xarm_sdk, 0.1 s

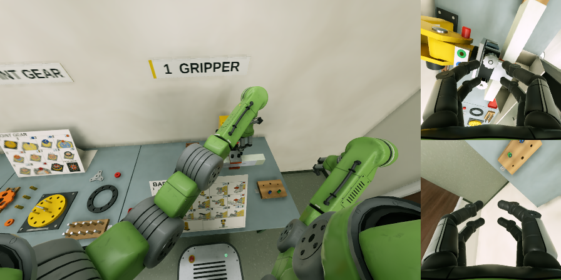R 353 -520 1065, 22 -26 -94, 77 64 0, 24, tips 19 -20 147, 18 20 147, -18 20 147, -18 -20 146. L 537 -183 1078, 1 7 -100, -95 -30 -3, 38, tips 19 27 146, 18 -27 147, -18 -27 146, -18 27 147. Base. Camera 111 -10 1611, 65 -6 -76, -9 -100 0
right.set_servo_cartesian([352.9, -520.4, 1064.5, 179.9, 20.0, 130.0])
right.set_gripper_position(163)
right.move_thumb(18.7, -20.1, 146.6)
right.move_index(18.4, 20.0, 146.5)
right.move_middle(-18.4, 20.2, 146.5)
right.move_ring(-18.4, -20.3, 146.3)
left.set_servo_cartesian([537.4, -183.2, 1078.3, -178.1, 3.4, -72.4])
left.set_gripper_position(254)
left.move_thumb(18.6, 26.7, 146.3)
left.move_index(18.4, -27.0, 146.6)
left.move_middle(-18.4, -26.9, 146.4)
left.move_ring(-18.4, 26.8, 147.1)
base.move(0.0, 0.0, 0.0)

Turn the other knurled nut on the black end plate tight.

right.set_servo_cartesian([353.1, -520.6, 1064.4, 179.9, 20.1, 130.0])
right.move_index(18.4, 20.7, 146.7)
right.move_middle(-18.4, 19.6, 146.1)
right.move_ring(-18.4, -19.7, 146.2)
left.set_servo_cartesian([531.1, -188.1, 1074.4, -178.7, 2.7, -43.0])
left.set_gripper_position(256)
left.move_index(18.4, -26.8, 146.5)
left.move_middle(-18.4, -27.1, 146.3)
left.move_ring(-18.4, 26.9, 147.0)
